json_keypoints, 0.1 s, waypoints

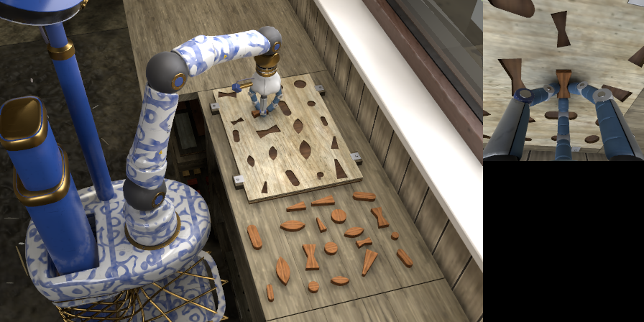R 447 217 834, 0 2 -100, 37 93 2, 18, tips 0 -15 147, 14 9 147, -16 9 147. Base. Camera 90 -921 1943, 16 64 -75, 97 -25 0
{"arm": {"points": [447.3, 214.6, 953.7, 439.8, 199.9, 833.3, 453.6, 235.0, 834.1], "thumb": [0.0, -15.5, 147.2], "index": [14.4, 9.1, 147.0], "middle": [-15.6, 8.9, 147.1]}, "base": [0.0, 0.0, 0.000]}

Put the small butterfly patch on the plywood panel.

{"arm": {"points": [447.3, 214.6, 955.5, 438.6, 197.0, 835.0, 454.8, 238.1, 836.0], "thumb": [0.0, -20.6, 147.2], "index": [18.0, 11.1, 147.0], "middle": [-19.6, 11.0, 147.2]}, "base": [0.2, 0.0, 0.000]}
